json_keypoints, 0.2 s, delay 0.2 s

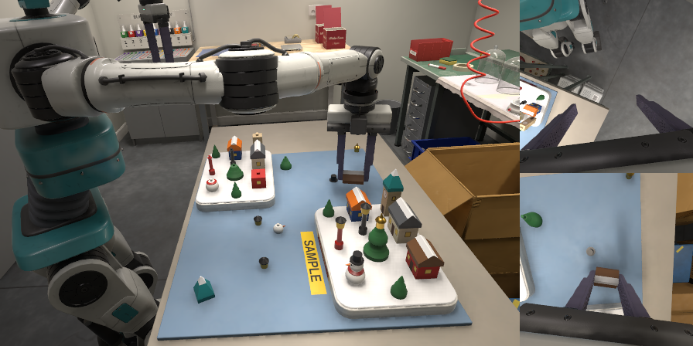R 577 -402 57, 0 0 -100, 69 -72 0, 47. L 373 235 263, 0 0 -100, 0 100 0, 128. Base. Camera 42 -856 473, 45 74 -51, 83 -55 -6
{"right": {"points": [576.2, -401.5, 177.5, 553.5, -377.4, 57.4, 599.7, -425.9, 57.6]}, "left": {"points": [373.4, 234.9, 383.5, 373.3, 308.9, 263.5, 373.3, 160.9, 263.5]}, "base": [0.0, 0.0, 0.000]}

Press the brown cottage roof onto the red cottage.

{"right": {"points": [517.1, -355.2, 221.7, 509.7, -327.6, 101.7, 524.1, -383.0, 101.7]}, "left": {"points": [373.0, 234.8, 383.6, 373.0, 308.8, 263.6, 373.0, 160.8, 263.7]}, "base": [-0.1, 0.0, 0.000]}
